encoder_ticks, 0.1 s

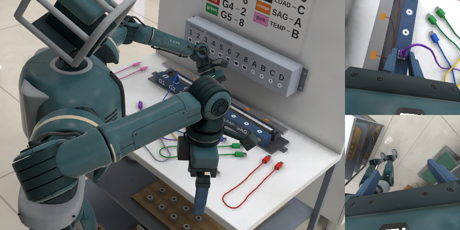R joints 7 123 20 109 -49 102 -153, 312 -366 412, 0 0 -100, 0 -100 0, 110. L joints 62 73 -81 67 -48 53 -76, 516 473 66, 44 -49 -76, -74 -67 0, 26. Torso joints 486. Base. Camera 171 -1109 1090, 9 82 -56, 100 -5 8
2132,3444,2274,3290,1488,3207,311,110,2751,2882,1131,2810,1500,2648,1183,26,486,0,0,2048

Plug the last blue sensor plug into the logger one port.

2134,3443,2274,3291,1488,3208,311,110,2755,2897,1134,2821,1500,2657,1186,26,486,0,0,2048
